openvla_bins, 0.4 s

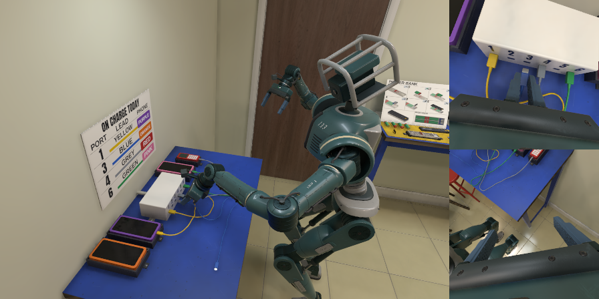R 242 -215 1370, -49 86 13, -60 -44 67, 110. L -162 205 1072, -60 59 53, 22 -52 83, 15. Base. Camera 782, 4 -85 -52

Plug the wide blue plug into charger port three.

128 128 128 128 128 128 255 115 126 130 124 128 129 0 128 128 128
